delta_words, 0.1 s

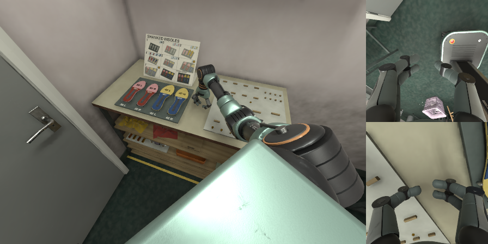R 113 626 616, 0 100 0, -71 0 70, 20, tips 0 -19 129, 12 18 131, -12 18 131. L -327 738 -121, -9 99 -10, 86 12 49, 30, tips 0 24 145, 12 -23 147, -12 -23 147. Base. Head -36 52. Camera 1512, 0 79 62, 100 0 0

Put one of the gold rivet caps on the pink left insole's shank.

R left 1 down 1 away 1 tipaway 0 close 1t500501500i500500500m500500500 L left 1 away 1 tipaway 0t500500500i500500500m500500500
